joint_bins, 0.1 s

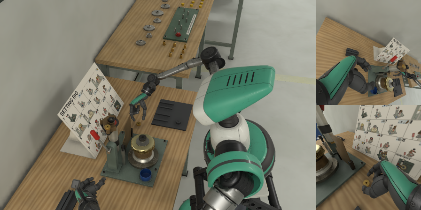R joints 56 95 -71 98 150 -40 -33, 447 -375 44, -12 62 -77, 99 17 -2, 19, tips 15 23 124, 15 71 125, 7 43 70, -10 40 60, -21 39 55. L joints 61 36 -11 82 94 -97 53, 562 186 271, -41 -86 -30, -84 22 50, 38, tips 15 -20 124, 23 -73 125, 6 -73 125, -10 -40 66, -21 -39 59. Torso joints 181. Base. Camera 337 922 1321, 0 -74 -67, -100 -1 1

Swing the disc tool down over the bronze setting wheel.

123 133 138 142 89 137 153 53 128 128 128 128 128 128 128 128 129 128 128 128 128 128 128 128 128 128 128 128 128 128 101 128 128 128 128 128 128 128 128 128 128 128 128 128 128 128 128 128 128 128
